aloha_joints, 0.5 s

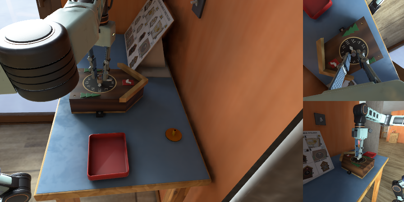R joints 19 85 93 94 -85 93 12, 500 240 109, 0 -1 -100, -89 45 0, 27. Torso joints 358. Camera 426 -377 540, 32 68 -66, 94 -32 13
[0.339, 1.481, 1.631, 1.648, -1.476, 1.630, 0.211, 0.19, 0.358]

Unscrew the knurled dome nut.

[0.342, 1.448, 1.600, 1.652, -1.448, 1.595, 1.313, 0.19, 0.358]
